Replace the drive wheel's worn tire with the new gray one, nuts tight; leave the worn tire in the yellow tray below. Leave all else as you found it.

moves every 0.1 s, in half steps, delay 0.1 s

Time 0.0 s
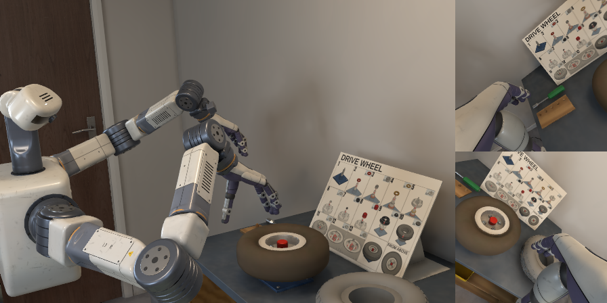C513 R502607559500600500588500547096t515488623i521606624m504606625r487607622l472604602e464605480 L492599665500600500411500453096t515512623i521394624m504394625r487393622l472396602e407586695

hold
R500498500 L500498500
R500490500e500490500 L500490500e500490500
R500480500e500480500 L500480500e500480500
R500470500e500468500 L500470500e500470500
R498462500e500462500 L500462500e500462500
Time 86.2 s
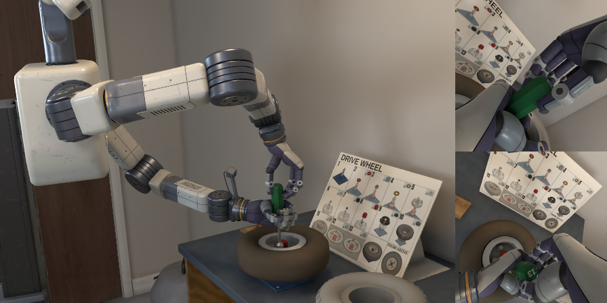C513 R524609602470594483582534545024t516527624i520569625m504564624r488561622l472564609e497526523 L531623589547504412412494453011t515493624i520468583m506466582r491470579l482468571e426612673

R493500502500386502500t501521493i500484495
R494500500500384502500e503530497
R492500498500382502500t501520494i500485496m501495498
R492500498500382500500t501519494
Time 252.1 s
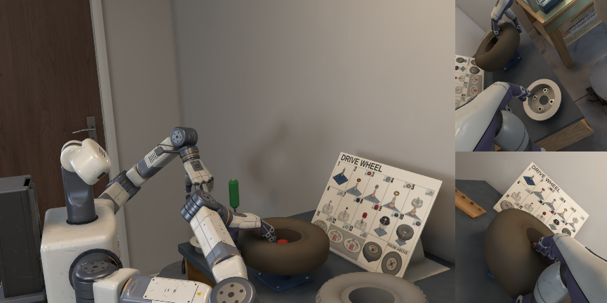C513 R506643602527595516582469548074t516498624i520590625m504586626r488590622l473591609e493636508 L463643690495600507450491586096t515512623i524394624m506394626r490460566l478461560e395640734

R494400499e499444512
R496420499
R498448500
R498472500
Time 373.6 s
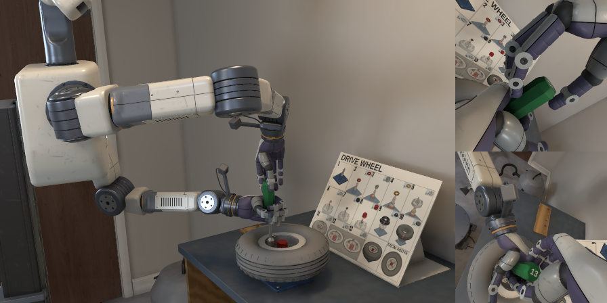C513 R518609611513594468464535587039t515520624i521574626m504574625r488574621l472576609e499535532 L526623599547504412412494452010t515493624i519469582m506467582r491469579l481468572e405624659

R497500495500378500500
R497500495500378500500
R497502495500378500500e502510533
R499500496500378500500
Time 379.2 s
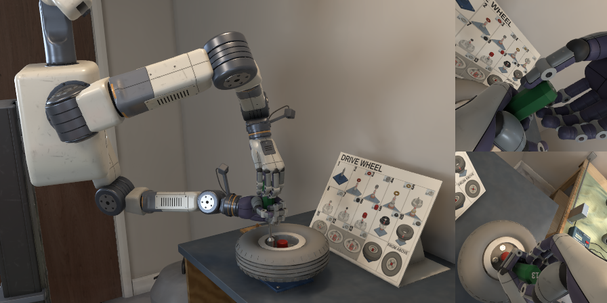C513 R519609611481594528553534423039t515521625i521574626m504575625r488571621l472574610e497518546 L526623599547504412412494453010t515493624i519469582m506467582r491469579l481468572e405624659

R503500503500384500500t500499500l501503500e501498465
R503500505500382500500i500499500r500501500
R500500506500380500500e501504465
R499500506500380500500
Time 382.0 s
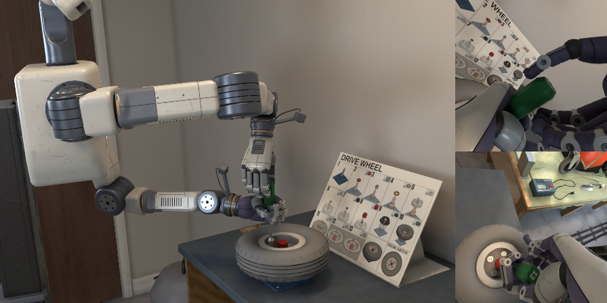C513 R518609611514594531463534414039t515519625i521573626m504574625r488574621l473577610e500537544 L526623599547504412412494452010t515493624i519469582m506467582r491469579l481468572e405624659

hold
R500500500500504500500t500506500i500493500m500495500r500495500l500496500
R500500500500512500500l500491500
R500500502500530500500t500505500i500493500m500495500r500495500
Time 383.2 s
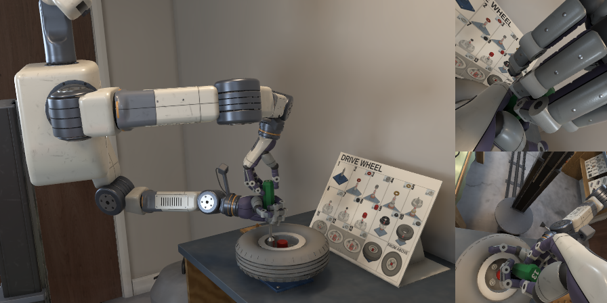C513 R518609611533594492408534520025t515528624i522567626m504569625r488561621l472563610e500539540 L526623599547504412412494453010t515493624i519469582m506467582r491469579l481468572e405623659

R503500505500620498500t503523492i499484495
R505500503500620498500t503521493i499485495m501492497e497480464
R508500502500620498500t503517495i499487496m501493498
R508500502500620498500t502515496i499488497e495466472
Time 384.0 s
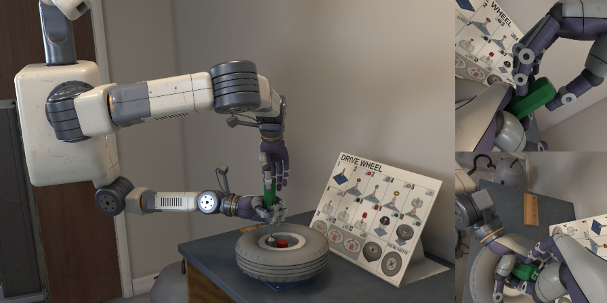C513 R518609612490594468528534590026t515527624i522566626m504568625r488561621l472563610e498528530 L525623599547504412412494453010t515493624i519469582m506467582r491469579l481468572e405624659

R505500497498614500500t501511498
R503500497498616500500t502513497i499490498e495462521
R503500495498618500500i499491498
R503500495500620500500t502513497e496472532
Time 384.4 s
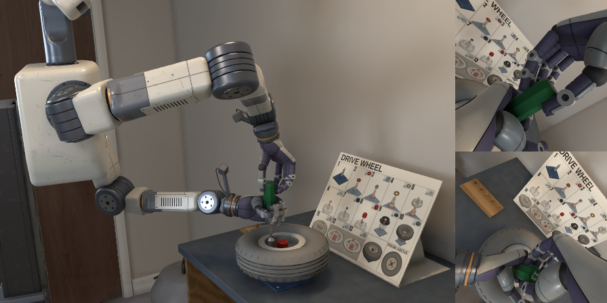C513 R518609611470594485584534542026t515526624i521566626m504568625r488561621l472563610e497521533 L525623599547504412412494453010t515493624i519469582m506467582r491469579l481468572e405624659

R501500494500620500500t502512497i499492498
R500500494500622500500t502511498e498484541
R498500493500622502500t502510498
R497500495500620502500t502512497e500498541
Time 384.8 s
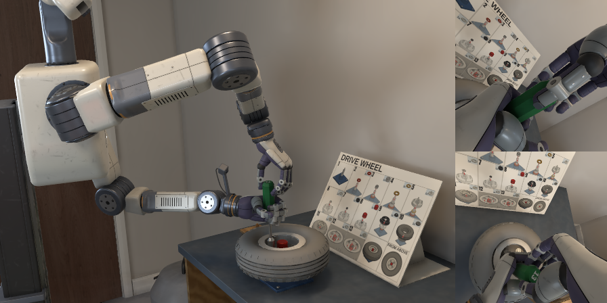C513 R519609611468594513588534466026t515526625i521566626m504568625r488561621l472563610e497518540 L526623599547504412412494452010t515493624i519469582m506467582r491469579l481468572e405623659

R497502497500620502500
R497500497500620500500t501511497e499502537
R494500499500618500500t501510498
R494500499500582500500
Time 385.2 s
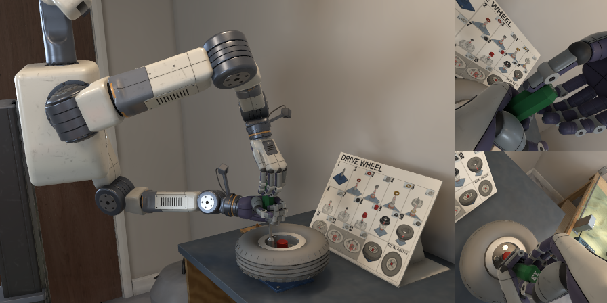C513 R518609611488594532534534412026t515526624i521566626m504568625r488561621l472563610e497518547 L526623599547504412412494452010t515493624i519469582m506467582r491469579l481468572e405624659

R498500500500538502500t501512497
R500500500t501512497
R500500500500500500500
hold
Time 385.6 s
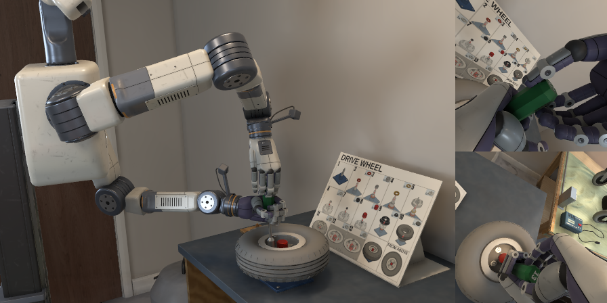C513 R518609611493594533519534408026t515526624i521566626m504568625r488561621l472563610e497519548 L526623599547504412412494452010t515493624i519469582m506467582r491469579l481468572e405624659

hold
R500500500500498500500t501507499i500495499m500498500
R500500500500492500500t500501500i500499500m500499500
R502500500500472500500t500498500i500502500m500502500r500502500l500502500
R504500501502448500500t500497500i500504500m500504500r500504500l500504500e499492489
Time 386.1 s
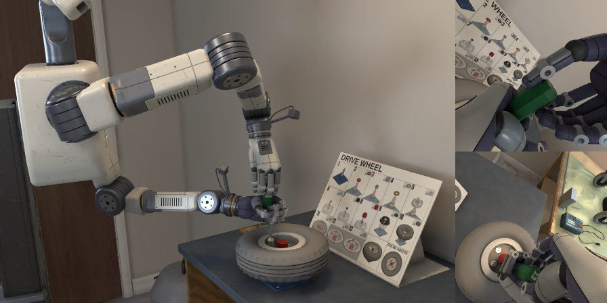C513 R518609611492594533523534409028t515525625i521567626m503568625r488561621l472563610e497519548 L525623599547504412412494452010t515493624i519469582m506467582r491469579l481468572e405624659

R503500503502418500500t500494500i500509500m500507500r500511500l501510500
R505500503500396500500t500495500i500507500m500504500r500511500l501511500
R503500505500384500500t500498500i500503499l500509499e500496467
R503502505500380500500
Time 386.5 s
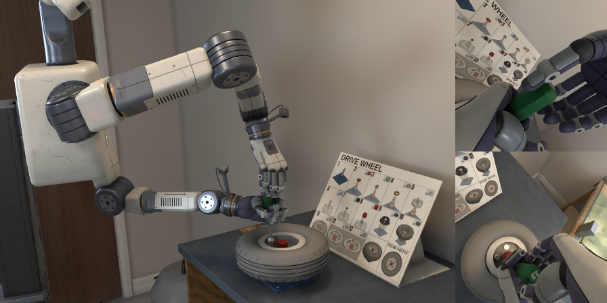C513 R518609611475594523570534437040t515519625i521575626m503574625r488572622l473574610e497518543 L525623599547504412412494453010t515493624i519469582m506467582r491469579l481468572e405624659

R503500505500380500500
R500500506500380500500e501508463
R499500506500382500500
R499500506500382500500
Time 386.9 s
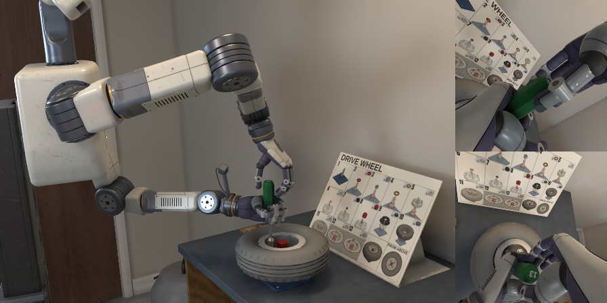C513 R518609612466594496593534510039t515520625i521574625m503574625r488574622l473577609e497519536 L526623599547504412412494453010t515493624i519469582m506467582r491469579l481468572e405624659

R497500503500382500500e504526470
R495500503500384500500
R495500503500384500500
R495502503500386500500e506536493
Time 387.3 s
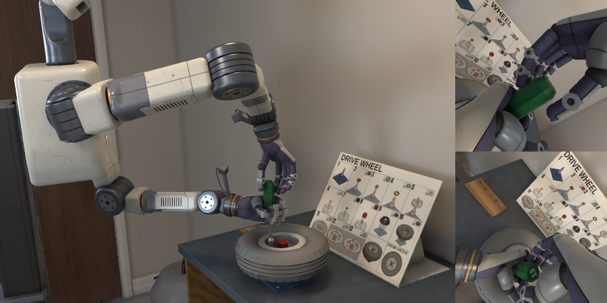C513 R518609612479594472557535575039t515520625i521574625m503574625r488574622l473577609e498526531 L525623599547504412412494452010t515493624i519469582m506467582r491469579l481468572e405624659

R496500501500384500500
R494500499500382500500
R494500499500378500500e505540512
R495500497500378500500
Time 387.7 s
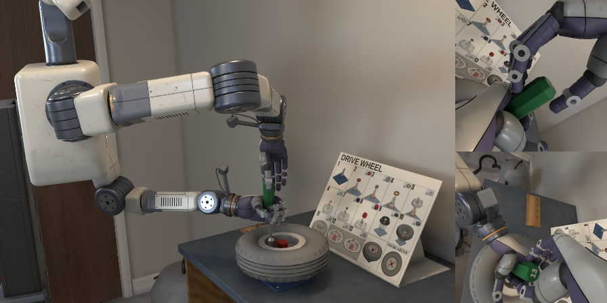C513 R518609611505594466485535593039t515520625i521574625m503574625r488574622l473577609e499534532 L525623599547504412412494452010t515493624i519469582m506467582r491469579l481468572e405624659

R495500497500380500500e504524526
R495502497500380500500
R497500497500380500500e503514536
R500502494500380502500
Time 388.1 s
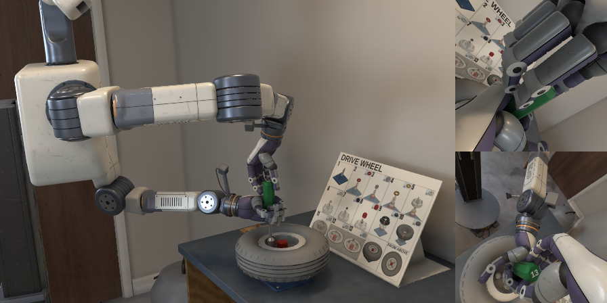C513 R518609611529594481421535550039t515520625i521574625m503574625r488574622l473577609e500538537 L525623599547504412412494452010t515493624i519469582m506467582r491469579l481468572e405623659

R500500494500380502500e500504531
R500502494500378500500
R503498495500380500500e500494525
R503500495500382500500
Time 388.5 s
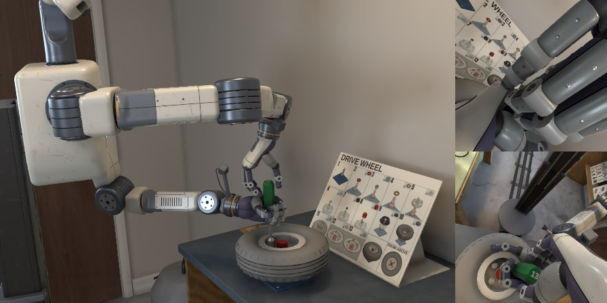C513 R518609611533594509410534475039t515520625i521574625m503574625r488574622l473577609e500539542 L526623599547504412412494453010t515493624i519469582m506467582r491469579l481468572e405623659

R505500495500382500500e499484512
R505500497500382500500
R502498499498418500500
R500500500498462500500
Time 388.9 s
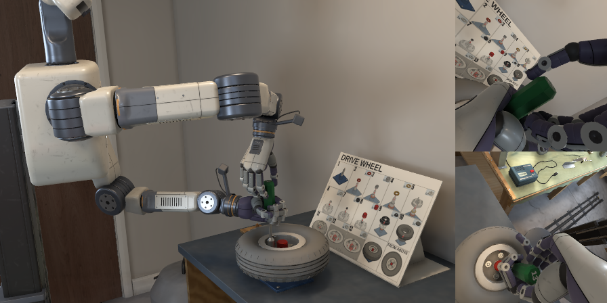C513 R518609611516594530455535418039t515520625i521574625m503574625r488574622l473577609e500537544 L525623599547504412412494453010t515493624i519469582m506467582r491469579l481468572e405624659

hold
hold
R500500500500504500500t500506500i500497500m501496500r500497500l500495500
R500500500500510500500t500507500i500495500m501495500r500495500l500494500
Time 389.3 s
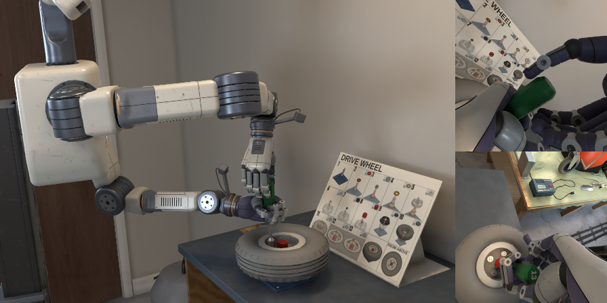C513 R518609611514594531462534414039t515520625i521574625m503574625r488574622l473577609e500537544 L525623599547504412412494452010t515493624i519469582m506467582r491469579l481468572e405623659

R498500500502528500500t500506500m500495500r500495500l500494500
R498500501502550500500t500505500i500495500m500495500r500495500l500495500e500506498
R497500503500582500500t500500499i500495500m500499500r500496500
R497500505500604500500t501502499i499500500m500499499r500495500l500496500e500506498
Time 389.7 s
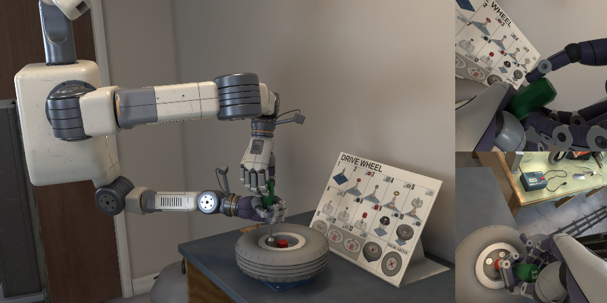C513 R518609611521594527442534426029t515525625i521569625m504569626r488568622l472569609e500538544 L525623599547504412412494452010t515493624i519469582m506467582r491469579l481468572e405623659

R497502505500618500500t502519495i499493498m500495498
R497500503500618500500t504533488i499486495m500491497e499502479
R499500504500620500500t503530489
R501500504500620500500t503531488i500484495m501489496e499496471
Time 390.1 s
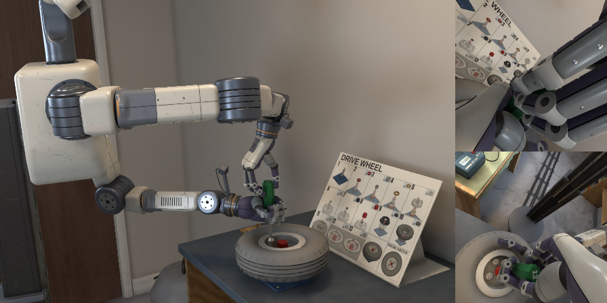C513 R518609611534594503407534490025t515529624i521568625m504569625r488563622l472566609e500539541 L525623599547504412412494453010t515493624i519469582m506467582r491469579l481468572e405624659

R502500507500620498500t503532487i500482495m501487496
R505500505500620498500t503533486i499481494
R505500503500620498500t503531488i499483495e497480464
R508500502500620498500t503528489i499484495m500488496
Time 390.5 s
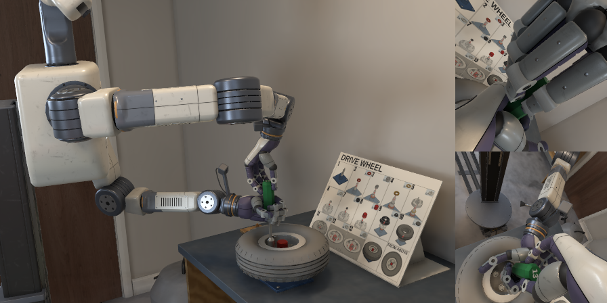C513 R518609612525594477430534563024t515529624i521568625m504570626r488563621l472566609e500537535 L525623599547504412412494453010t515493624i519469582m506467582r491469579l481468572e405624659

R508500500499620498500t502525491i499485496
R506502500499620498500t502523492i499486496m501489496e495462480
R506502500499618498500t502521493i499487497
R507500498498616500500t502520493i500488497m501490497e494452500
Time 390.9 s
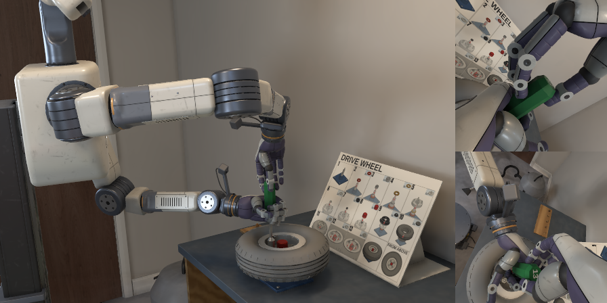C513 R518609612500594466499534594025t515529624i521569625m504570625r488563621l472566609e499531530 L526623599547504412412494453010t515493624i519469582m506467582r491469579l481468572e405623659

R505500497500616500500
R505500497500616500500
R503500497498616500500e494460523
R503500495498618501500t501521493
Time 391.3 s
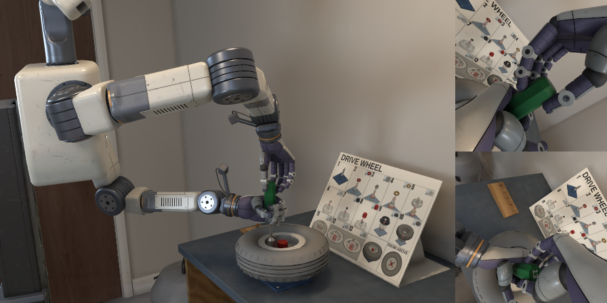C513 R518609612476594477567534566025t515529624i522568625m504570625r488563621l472566609e497522532 L526623599547504412412494453010t515493624i519469582m506467582r491469579l481468572e405624659

R501500494498620501500e496472532
R501502494500620500500
R500500494500622500500e498484541
R498500493500620500500
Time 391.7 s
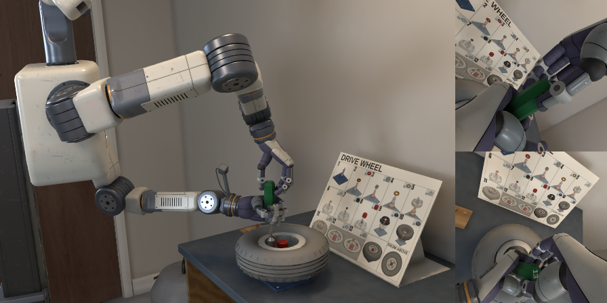C513 R519609611466594502594534495025t515529624i522568625m504570626r488563621l472566609e497518538 L525623599547504412412494452010t515493624i519469582m506467582r491469579l481468572e405624659

R497500495500620502500e497492543
R497502497500620502500
R497500497500620502500
R494500499500616500500e501508529
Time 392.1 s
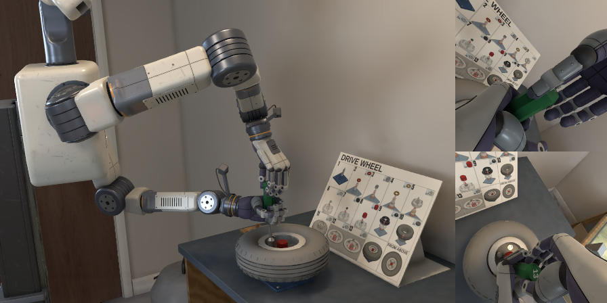C513 R518609611479594527559534426025t515529624i522568625m504570626r488563621l472566609e497518546 L525623599547504412412494452010t515493624i519469582m506467582r491469579l481468572e405624659

R496500499500582500500
R498500500500538500500
hold
Rt503521493i499487496
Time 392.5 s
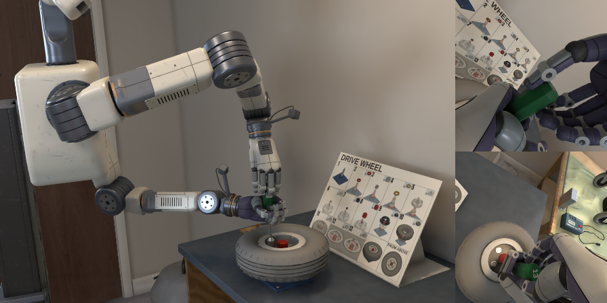C513 R518609611494594533519534408025t515529624i522568625m504570626r488563621l472566609e497518549 L525623599547504412412494452010t515493624i519469582m506467582r491469579l481468572e405624659

hold
Rt502513496i499492498m500494498
R500500500502498500500t500502500i500499500m500499500
R500500500502488500500t499498500i500502500m500502500r500502500l500502500
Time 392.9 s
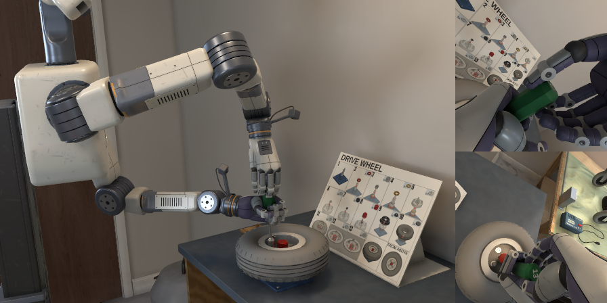C513 R518609611493594533519534408025t515529624i522569625m504570625r488563621l472566609e497519548 L526623599547504412412494452010t515493624i519469582m506467582r491469579l481468572e405624659

R502500500500466500500t499497500i500504500m500504500r500504500l500504500
R503500503500438500500t500493500i500506500m500507500r500510500l500510500
R505500503500410500500t500493500m500505500r500509500e499492481
R505500503500392500500i499501500m500500499
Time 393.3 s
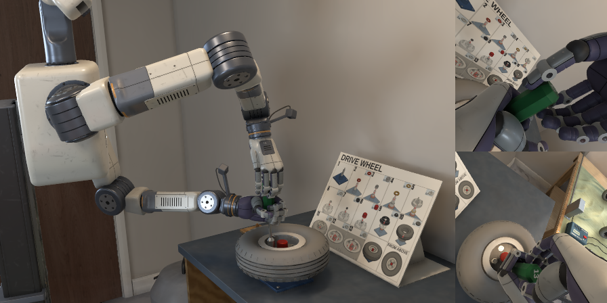C513 R518609611483594530545534418037t515523624i522574625m504575626r488571622l472573609e497518546 L525623599547504412412494453010t515493624i519469582m506467582r491469579l481468572e405624659

R503500503500384500500t500498500m500498500e500496467
R501502504500382500500m500498500
R501500504500382500500e501504463
R500500506500382500500
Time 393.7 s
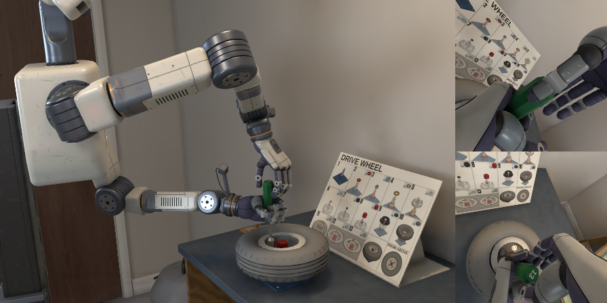C513 R518609611467594509591534475039t515519624i521574625m504574625r488574622l472576609e497518539 L525623599547504412412494453010t515493624i519469582m506467582r491469579l481468572e405623659

R499500506500382500500e502516468
R497502505500382500500
R497500505500384500500e503524472
R497500503500384500500
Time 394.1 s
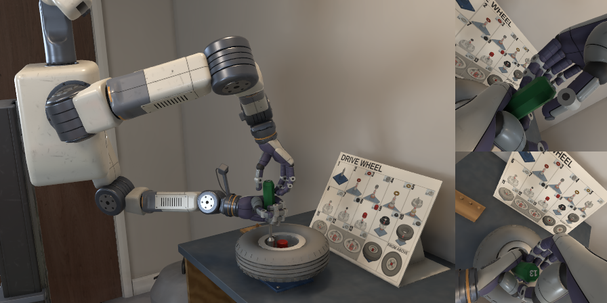C513 R518609612471594481579535550039t515519624i521574625m504574625r488574622l472576609e498522533 L525623599547504412412494453010t515493624i519469582m506467582r491469579l481468572e405624659

R497500503500386500500
R496502501500386500500e505538489
R494500500500384500500
R494500499500382500500
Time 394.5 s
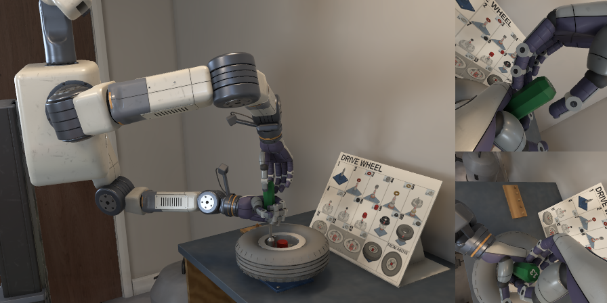C513 R518609612493594466520535592039t515519624i521574625m504574625r488574622l472576609e499530531 L526623599547504412412494452010t515493624i519469582m506467582r491469579l481468572e405624659

R494500499500382500500e505534514
R495500497500382500500
R495500497500382502500
R497500497500382502500e504520534
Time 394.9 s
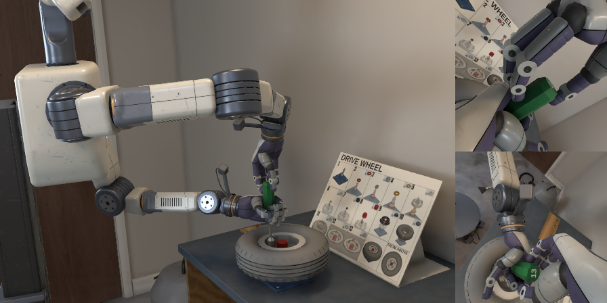C513 R518609611520594472446535577039t515519624i521574625m504574625r488574622l472576609e500537534 L525623599547504412412494452010t515493624i519469582m506467582r491469579l481468572e405624659

R497500495500382500500
R499500496500382500500e500502531
R500502494500380500500
R501500494500382500500
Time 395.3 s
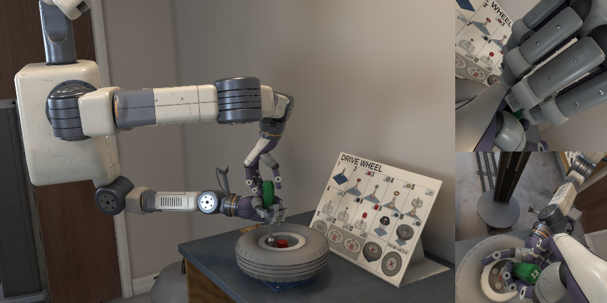C513 R518609611534594495407534513039t515519624i521574625m504574625r488574622l472576609e500539541 L525623599547504412412494452010t515493624i519469582m506467582r491469579l481468572e405623659

R501500494500382500500e500498523
R501500496500396500500
R500500498500438500500
R500502498498476500500
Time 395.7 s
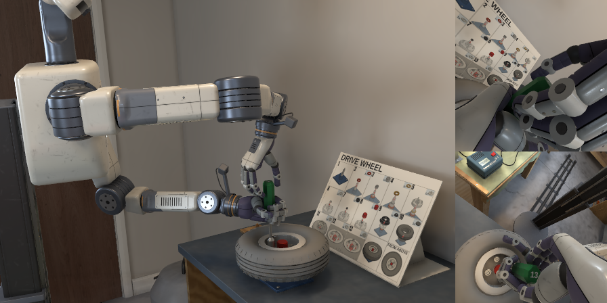C513 R518609611528594520423535446039t515519624i521574625m504574625r488574622l472576609e500538543 L526623599547504412412494452010t515493624i519469582m506467582r491469579l481468572e405623659

hold
hold
R500500500500504500500t500502500i500498500m500497500r500498500l500497500
R500498502500512500500t500505500i500495500m500495500r500495500l500494500
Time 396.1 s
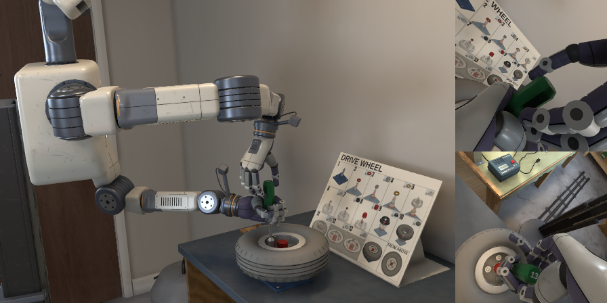C513 R518609611527594521426534442039t515520624i521574625m504574625r488574622l472576609e500538544 L526623599547504412412494452010t515493624i519469582m506467582r491469579l481468572e405623659

R500498502500530500500m500495500e500498500
R500500502500550500500t500505500i500495500m500495500r500495500l500495500
R499500504502578500500t500504500i500495500m500495500r500495500l500496500e501500490
R499500506502602500500t501508498i500496499m500498499r500495500l500496500
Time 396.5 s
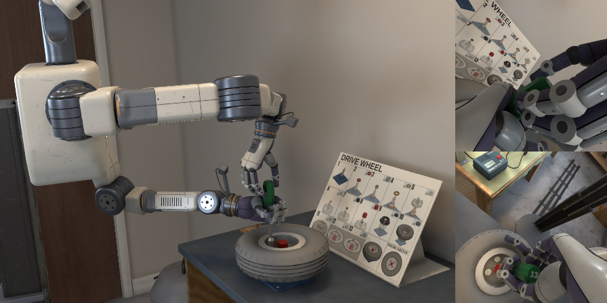C513 R518609611532594513414534463030t514524625i521569625m504568626r488568622l472569609e500539543 L525623599547504412412494453010t515493624i519469582m506467582r491469579l481468572e405624659

R501500504500614500500t503526491i500488496m500494497
R501500504500618500500t505540482i499481493m500490495e499496471
R502500507500618500500t505539482i499479492m500487495
R503500505500618498500t506540481i499476491m501484494r500499500l500499500
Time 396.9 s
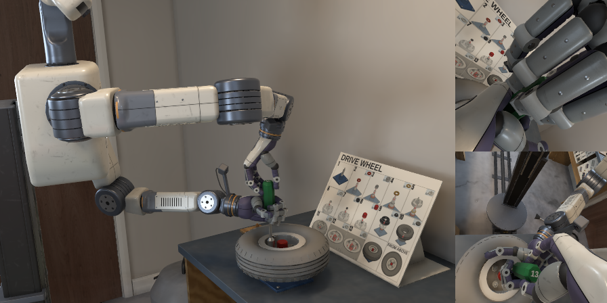C513 R518609611531594487413534535026t514528623i521568625m504570625r488564622l472566609e500538538 L525623599547504412412494453010t515493624i519469582m506467582r491469579l481468572e405624659

R505500503500620498500i499475491m501483494e497480464
R508500502500618498500t506536484i499477493m501484495
R510500501499618498500t505532487i498480494m500485495e495462478
R508502500499618498500t505528489i498482494m500486495e494460482
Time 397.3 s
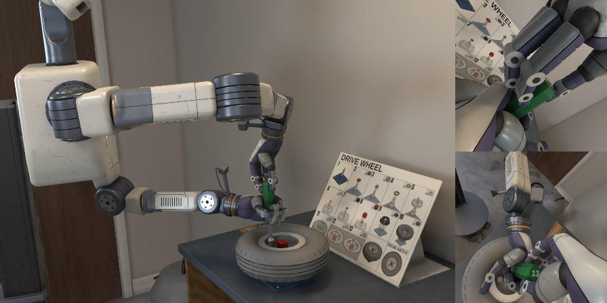C513 R518609612511594469466533588025t514529623i522568625m504570625r488563621l472565609e499534532 L526623599547504412412494453010t515493624i519469582m506467582r491469579l481468572e405624659

R507502498499616498500t505525491i498484495m500487496e494454492
R505502495499612498500t504521493i499486496m501489496
R505500495498614500500t504520494i499487496m501490497
R505500497498614501500t503517495i499489497m501491497e495458521
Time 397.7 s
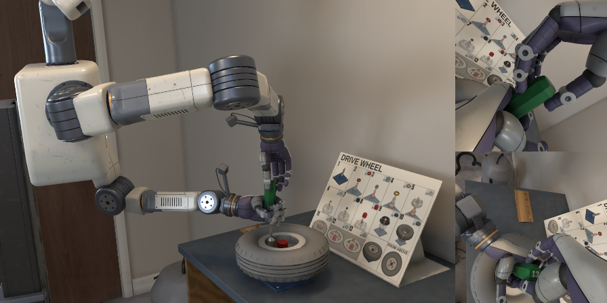C513 R518609612486594470540533586026t514528624i521568625m504569625r488563621l472565609e498526530 L525623599547504412412494453010t515493624i519469582m506467582r491469579l481468572e405624659

R505500495498616501500t502512497i499491498m500493498
R503500495498616500500t502515496m500492498
R501500496498618500500t503518495i499489497e496474532
R500500494500618500500t503521494i499488497
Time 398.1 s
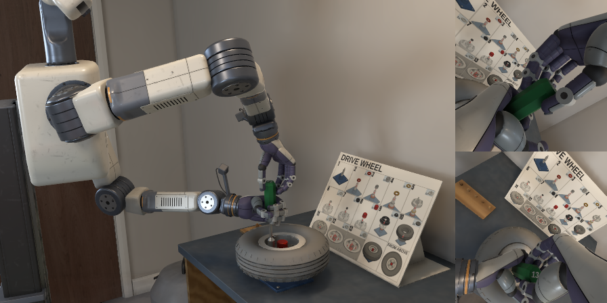C513 R518609611468594489589534531026t515527624i521568625m503569625r488563621l472565609e497519535 L526623599547504412412494453010t515493624i519469582m506467582r491469579l481468572e405624659

R500500494500620502500m501492497e497484543
R499500496500620502500
R497500497500618502500t503523492i500486496m501490496e497492543
R495500497500618500500t503519494i500488497m501491497
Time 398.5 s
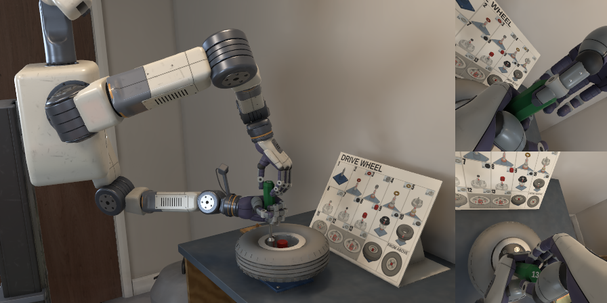C513 R519609611470594516583534456026t514527624i521568625m504569625r488563621l472565609e497517543 L526623599547504412412494452010t515493624i519469582m506467582r491469579l481468572e405624659

R495500497500618500500t504522493i499487496m501490497
R495500497500616502500t506525491i499486495m500489496e505524520
R497500497500580502500t507528490i499485495m500488496e507526506
R498500500500538502500t507526491i499487496
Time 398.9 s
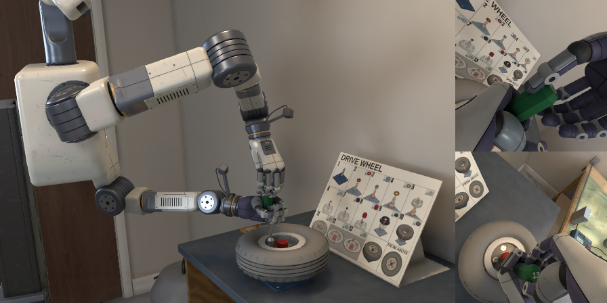C513 R518609611491594532526534410024t512528624i522565625m504569625r488563621l472565609e497520547 L525623599547504412412494452010t515493624i519469582m506467582r491469579l481468572e405624659

Rt508526491
Rt509525491i498488496
Rt509523492i498489497m500489496
Rt509522493i499490497
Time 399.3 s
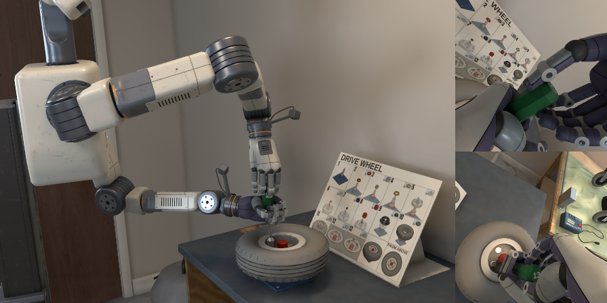C513 R518609611493594533519533408024t512528624i521565625m505569625r488563621l472565609e497521548 L525623599547504412412494452010t515493624i519469582m506467582r491469579l481468572e405623659

Rt509521493i499490497
Rt509520494m500490497
Le507498514
Le509496521
